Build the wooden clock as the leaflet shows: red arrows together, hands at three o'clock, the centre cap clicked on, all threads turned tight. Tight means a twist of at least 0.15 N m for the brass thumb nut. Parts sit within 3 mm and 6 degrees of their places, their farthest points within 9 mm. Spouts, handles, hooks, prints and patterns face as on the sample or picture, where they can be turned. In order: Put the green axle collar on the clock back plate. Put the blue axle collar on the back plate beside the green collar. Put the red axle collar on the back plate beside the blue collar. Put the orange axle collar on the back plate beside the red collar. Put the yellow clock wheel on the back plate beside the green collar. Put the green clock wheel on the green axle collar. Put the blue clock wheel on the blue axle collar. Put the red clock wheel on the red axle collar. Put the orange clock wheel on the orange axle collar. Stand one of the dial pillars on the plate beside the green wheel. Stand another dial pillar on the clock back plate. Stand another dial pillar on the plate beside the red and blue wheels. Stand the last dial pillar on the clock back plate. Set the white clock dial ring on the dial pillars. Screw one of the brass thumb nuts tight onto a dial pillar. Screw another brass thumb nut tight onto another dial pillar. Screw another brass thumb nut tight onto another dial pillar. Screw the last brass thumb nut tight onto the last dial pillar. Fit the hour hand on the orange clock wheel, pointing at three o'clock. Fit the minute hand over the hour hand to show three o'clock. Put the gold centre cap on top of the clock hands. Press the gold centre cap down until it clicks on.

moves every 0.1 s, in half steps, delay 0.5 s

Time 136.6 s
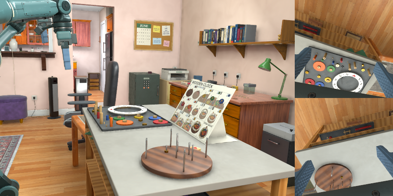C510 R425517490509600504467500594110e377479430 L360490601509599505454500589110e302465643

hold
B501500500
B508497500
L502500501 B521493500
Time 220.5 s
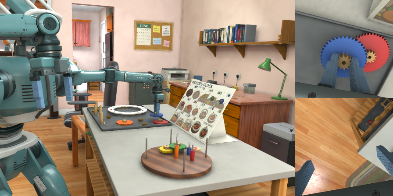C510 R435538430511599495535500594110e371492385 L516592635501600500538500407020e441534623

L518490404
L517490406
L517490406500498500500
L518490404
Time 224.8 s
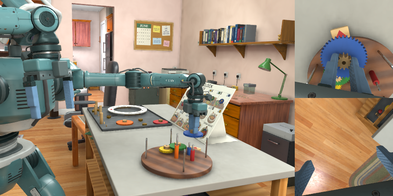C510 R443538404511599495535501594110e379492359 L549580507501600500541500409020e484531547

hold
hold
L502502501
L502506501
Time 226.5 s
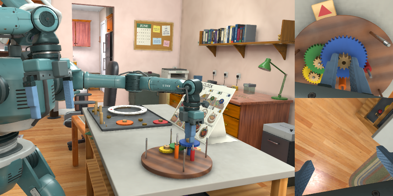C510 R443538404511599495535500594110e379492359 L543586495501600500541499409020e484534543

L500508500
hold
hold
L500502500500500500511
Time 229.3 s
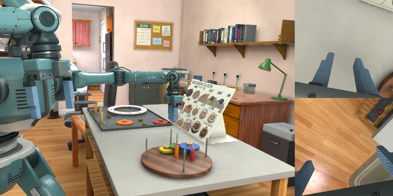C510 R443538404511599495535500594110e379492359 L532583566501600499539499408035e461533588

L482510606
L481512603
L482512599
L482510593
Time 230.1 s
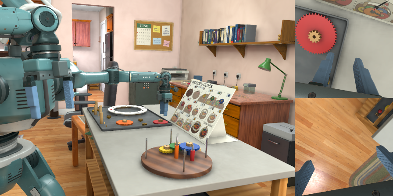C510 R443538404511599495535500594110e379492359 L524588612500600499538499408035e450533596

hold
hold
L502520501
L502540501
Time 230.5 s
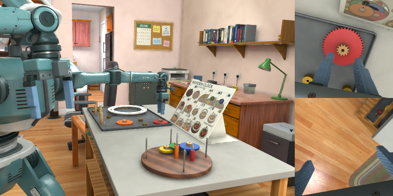C510 R443538404511599495535500594110e379492359 L522589626501600500537499407035e453534595

L500548500
L500542500
L501532498
L501522498
L500512500
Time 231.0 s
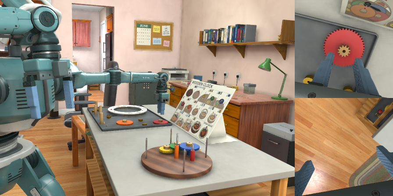C510 R443538404511599495535500594110e379492359 L522590626501600500537500407035e453534594

hold
hold
L500498500500500500465
hold
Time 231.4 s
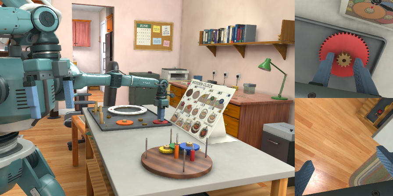C510 R443538404511599495535500594110e379492359 L522600626501600500537500407035e454537593

hold
hold
hold
hold
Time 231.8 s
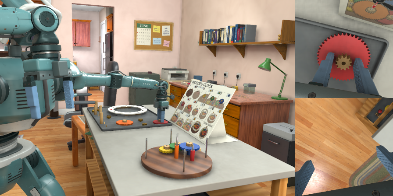C510 R443538404511599495535500594110e379492359 L522602626501600500537500407035e454538593

L500468500
L501438493
L510436462
L522450428
L529464410
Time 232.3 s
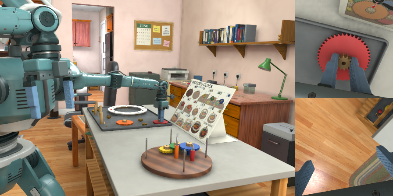C510 R443538404511599495535500594110e379492359 L522601626501600500537500407020e454538593

L532472403
L533480401
L532482400499498502500
L532484400
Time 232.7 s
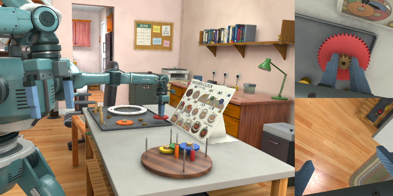C510 R443538404511599495535500594110e379492359 L523591622501600500537500407020e452534595

L531486401
L531486401
L532486400
L531488401498498499500
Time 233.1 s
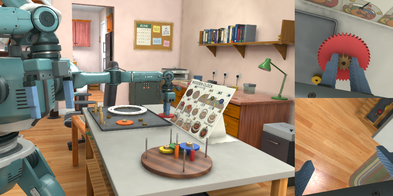C510 R443538404511599495535500594110e379492359 L529585602501600500537500407020e454534594

L529490400
L529488400
L527488399
L526488400e538488443
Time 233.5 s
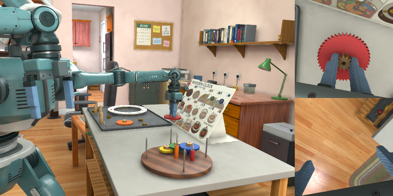C510 R443538404511599495535501594110e379492359 L536581579500600500538500408020e461534588

L525488399
L522488399
L519490400
L517488396500498500500
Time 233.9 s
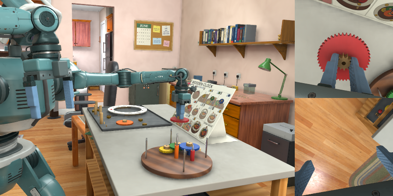C510 R443538404511599495535501594110e379492359 L542578557501600499539499408020e470534578

L513488395
L507488395
L499488396
L490488397
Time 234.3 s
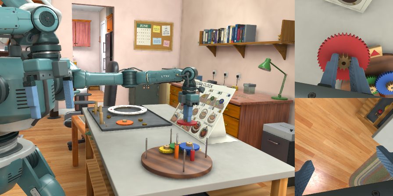C510 R443538404511599495535501594110e379492359 L548576535501600499539499408020e478532564

L483494399
L478506403
L479520411500498500500
L487530443
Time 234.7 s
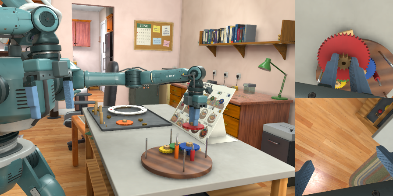C510 R443538404511599495535501594110e379492359 L550573512501600500540499408020e484530546

L494534472
L499522492
hold
hold
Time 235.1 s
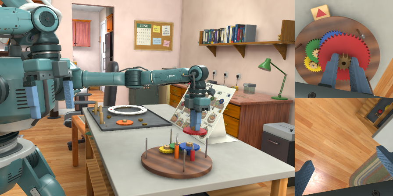C510 R443538404511599495535500594110e379492359 L547572489501600500540499408020e485529532

hold
L500500500
L500502500
L499506502
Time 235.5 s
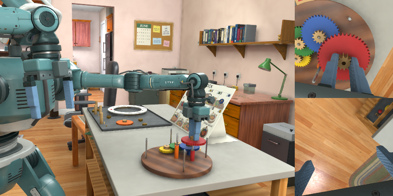C510 R443538404511599495535501594110e379492359 L545578481501600500541499409020e485532527

L499510502
L500512500
L498512499
L498510499
L500510500
L500512500
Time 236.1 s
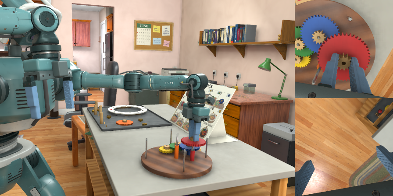C510 R443538404511599495535500594110e379492359 L545579481501600500541499409020e485532527

L500512500
L500510500
L500510500
L500512500
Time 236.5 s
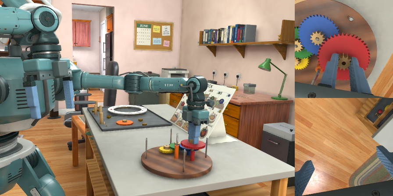C510 R443538404511599495535500594110e379492359 L545581481501600499541499409020e485533528

L500512500
L500510500
L500510500
hold
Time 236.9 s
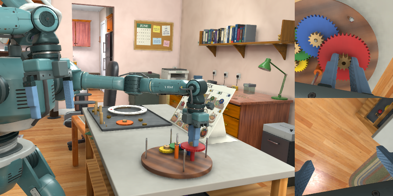C510 R443538404511599495535500594110e379492359 L545584481501600499541499409020e485535528

hold
L500502500501500498511
hold
hold
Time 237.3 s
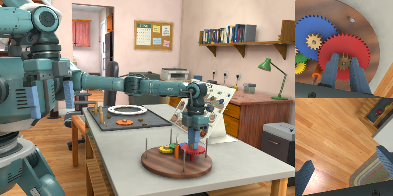C510 R443538404511599495535500594110e379492359 L545586481501600499541499409020e485536528

hold
hold
L500482500
L500452500499500502504
L494438521
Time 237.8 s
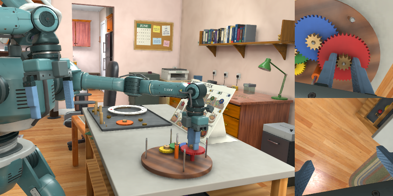C510 R443538404511599495535500594110e379492359 L545587481502600500541499409031e485536528

L483446550
L477466576500498500500
L471484590500496500500
L468498595
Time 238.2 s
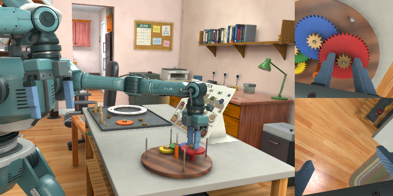C510 R443538404511599495535500594110e379492359 L545584481501600500541499409031e485536528

L466506596500498500500
L468508595
L469508596500498503500
L466510596500496503500
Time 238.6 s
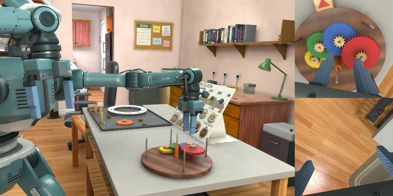C510 R443538404511599495535500594110e379492359 L541574494502600500542499409035e485532540

L463512594
L459512593500498500500
L457510591500498500500
L456510590500498500500
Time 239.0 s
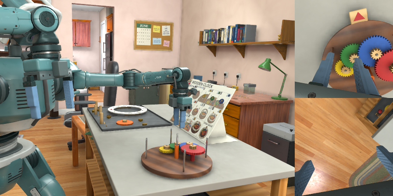C510 R443538404511599496535500594110e379492359 L533575515502600500543499410035e479534563

L453510588500496500500
L450512588
L448512587502498501500
L447512585
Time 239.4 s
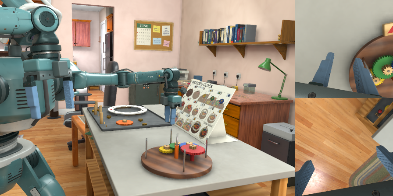C510 R443538404511599496535500594110e379492359 L525578536501600499545499411035e468535581

L445510584500498500500
L442510584500496500500
L441510583
L442510582499498502500e426486522
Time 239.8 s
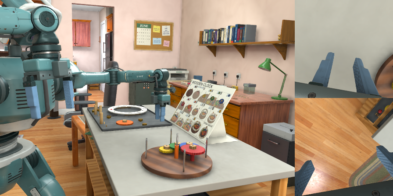C510 R443538404511599496535500594110e379492359 L514581555502600499547499412035e453534595

L440512580500496503500e421492519
L438512581e423488513
L438510581500498500500
L439510579500498500500
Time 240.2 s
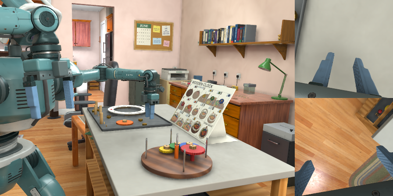C510 R443538404511599495535500594110e379492359 L502583574501600499549499413035e435530604

L436510579
L437510578500496500500
L438510574e443496495
L447510563502498501500e455502495
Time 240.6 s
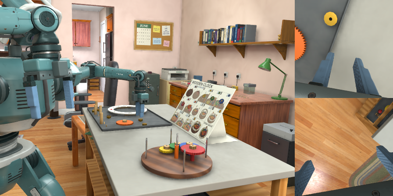C510 R443538404511599495535500594110e379492359 L488586592501600499550499414035e417527608

L462506544
L480502525
L492500509
hold
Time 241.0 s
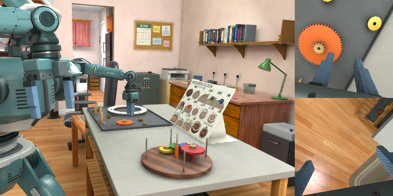C510 R443538404511599495535500594110e379492359 L475588609501600499552499415035e402523608

hold
L501522498
L500542497
L500546500
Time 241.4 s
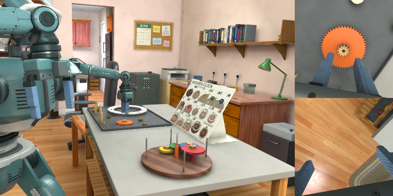C510 R443538404511599495535500594110e379492359 L468590617501600499553499415035e394523607

L500542500
L500534500
L500522500
L500510500
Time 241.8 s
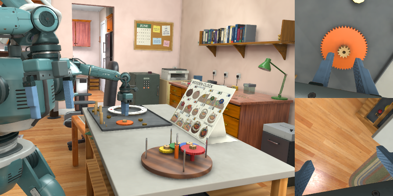C510 R443538404511599495535500594110e379492359 L468593617500600499553499415035e394523608

hold
hold
L500500500500500500465
hold
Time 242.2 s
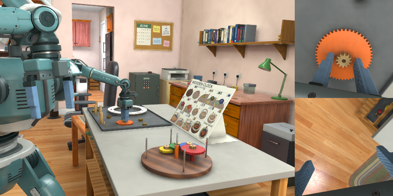C510 R443538404511599495535500594110e379492359 L468601617500600499553499415035e396524608

hold
hold
hold
hold
L506474489e493502499
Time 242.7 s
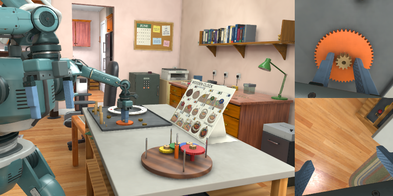C510 R443538404511599495535500594110e379492359 L468602617500600499553499415031e397524608

L514450473e493500499
L527450444500498500500
L540462419
L544470410
L546472408
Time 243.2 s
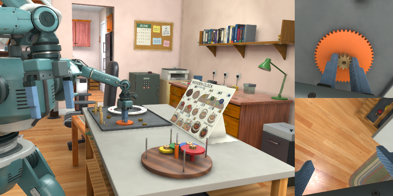C510 R443538404511599495535500594110e379492359 L468602617500600499553499415021e397524608

L545472405498500499500e557514502
L545474405e564518500
L547474407e572514496
L545476405e577518493
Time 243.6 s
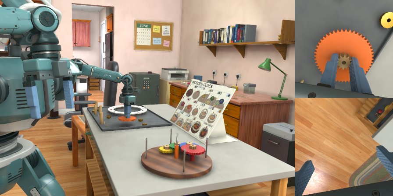C510 R443538404511599495535500594110e379492359 L473592606501600500554499416021e399523608

L547478404500498500500
L547476404
L544476407
L545476405
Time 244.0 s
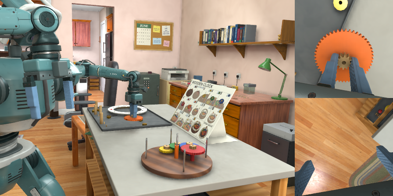C510 R443538404511599495535500594110e379492359 L483586585501600500554499416021e411525609

L545478405
L545478405
L545478405498498499500
L545478405
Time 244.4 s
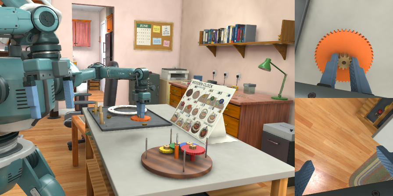C510 R443538404511599495535501594110e379492359 L493580564501600500554500416021e430529606

L544480407
L545480405
L545482405e567490420
L544484404500500500500e559486414
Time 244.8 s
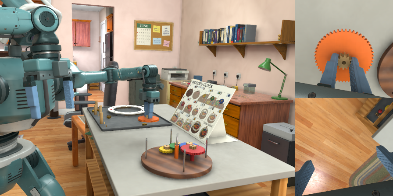C510 R443538404511599495535501594110e379492359 L503575543501600500554500416021e450533596

L545484405e553488412
L545488405e546492408
L543494409
L541502415
